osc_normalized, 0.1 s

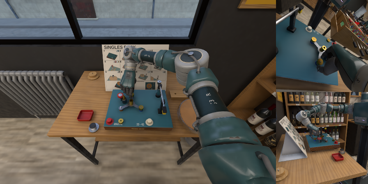R 568 -103 882, -1 -1 -100, -89 46 0, 18, tips 15 24 124, 15 70 126, 6 44 74, -10 40 66, -21 39 59. Base. Camera 133 -24 1346, 68 -18 -71, -26 -97 0

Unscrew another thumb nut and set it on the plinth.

[0.000, 0.000, 0.000, 0.000, 0.000, 0.000, 0.65, 0.000, 0.000, 0.000, 0.000, -0.007, 0.000, 0.000, 0.000, 0.000, 0.000, 0.000, 0.000, 0.000, 0.000, 0.000, 0.000, 0.000, 0.000]
